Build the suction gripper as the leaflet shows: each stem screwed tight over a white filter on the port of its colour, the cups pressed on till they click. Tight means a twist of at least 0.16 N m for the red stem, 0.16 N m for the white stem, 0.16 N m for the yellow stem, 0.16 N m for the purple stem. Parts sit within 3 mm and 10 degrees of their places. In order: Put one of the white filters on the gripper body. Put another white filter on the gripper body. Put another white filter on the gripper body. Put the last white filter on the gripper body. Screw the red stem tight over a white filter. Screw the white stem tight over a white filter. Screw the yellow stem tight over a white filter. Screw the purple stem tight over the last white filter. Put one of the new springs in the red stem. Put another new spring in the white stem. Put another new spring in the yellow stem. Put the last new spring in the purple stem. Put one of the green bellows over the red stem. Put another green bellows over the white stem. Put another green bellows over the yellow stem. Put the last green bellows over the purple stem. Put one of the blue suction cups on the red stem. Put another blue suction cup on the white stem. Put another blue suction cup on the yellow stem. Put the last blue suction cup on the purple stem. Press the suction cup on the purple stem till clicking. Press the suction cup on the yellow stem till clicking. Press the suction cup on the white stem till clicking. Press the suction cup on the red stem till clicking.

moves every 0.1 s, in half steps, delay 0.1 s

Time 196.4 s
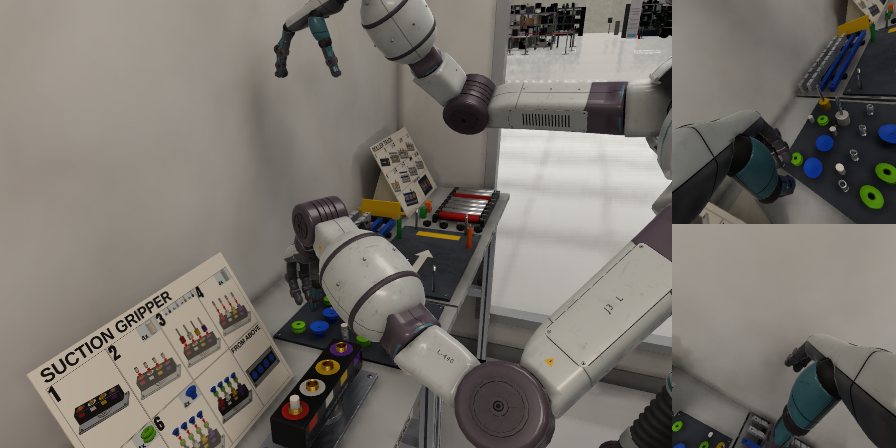C521 R486521557500600501409500541119t521486652i530630654m506630655e586546576 L483636502500600500549500413022t522463653i534421655m509420655e554618390

L503510608502524501500
L503510608502524501500
L503508608502524501500
L502508606502524501500
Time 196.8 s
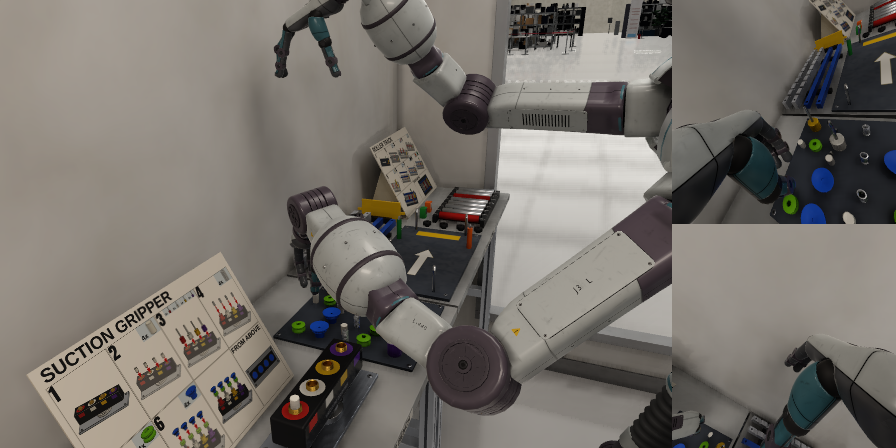C521 R486521558500600501409500541119t521486652i530630654m506630655e586546576 L483638522500600500534500406022t522463653i534421655m509420655e550616405

L502508597502522501500
L502512583502518501500
L501520556502512501500
L500526527500506500500
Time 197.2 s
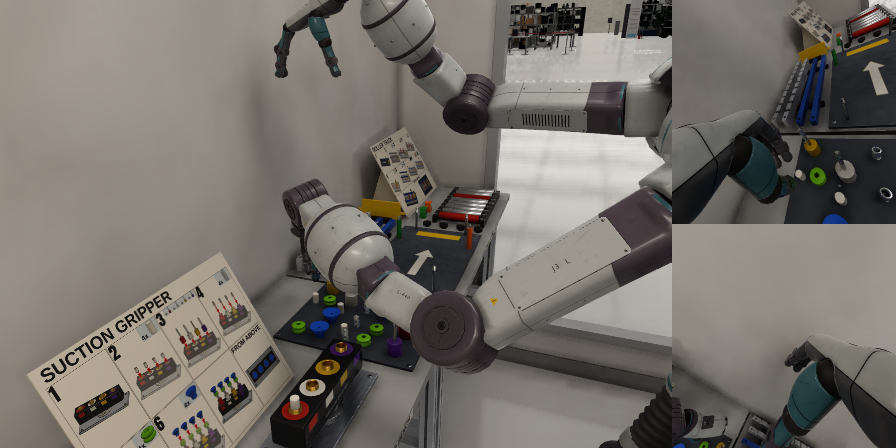C521 R486521558500600501409500541119t521486652i530630654m506630655e586546576 L484640542500600500520500402022t522463653i534421655m509420655e547613423

L499520506
L500506500502500501500
hold
hold
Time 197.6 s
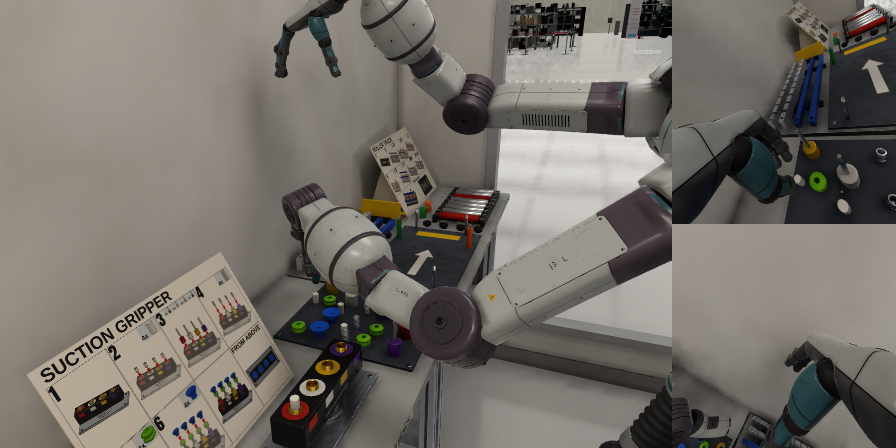C521 R486521557500600501409500540119t521486652i530630654m506630655e586546576 L484643543500600500518500402022t522463653i534421655m509420655e548613427

L500520500
L500540500
L501558498
L500558500
